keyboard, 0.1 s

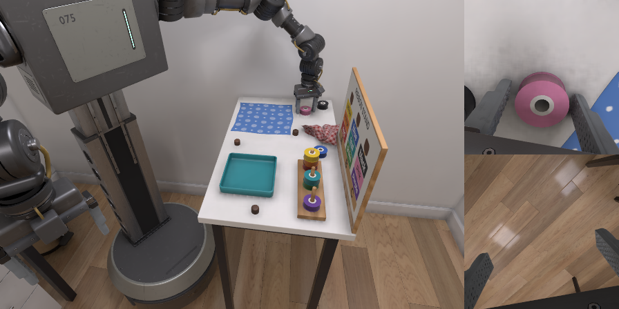R -298 403 258, 0 100 0, 68 0 73, 110. L 295 657 1098, 0 100 0, -99 0 -12, 64. Base. Camera 1451, -4 63 77, 100 6 0

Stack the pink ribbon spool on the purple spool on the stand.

L> x4
